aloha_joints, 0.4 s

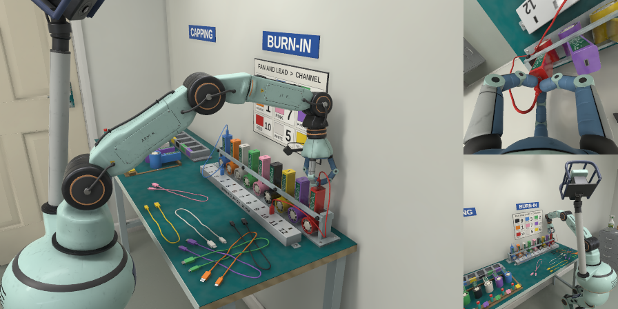R joints 10 41 55 -9 74 -38, 605 -158 172, -2 -18 -98, 87 49 -11, 7, tips 0 -14 133, 7 3 126, -11 8 133. Torso joints 208. Base. Camera -131 -939 683, 45 81 -37, 87 -49 -1
[0.183, 0.719, 0.952, -0.153, 1.290, -0.659, 0.05, 0.000, -0.014, 0.133, 0.007, 0.003, 0.126, -0.011, 0.008, 0.133, 0.208, 0.000, 0.000, 0.000]

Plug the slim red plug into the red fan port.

[0.183, 0.720, 0.969, -0.146, 1.270, -0.694, 0.00, 0.000, 0.000, 0.123, -0.001, -0.001, 0.120, 0.007, -0.008, 0.115, 0.208, 0.000, 0.000, 0.000]
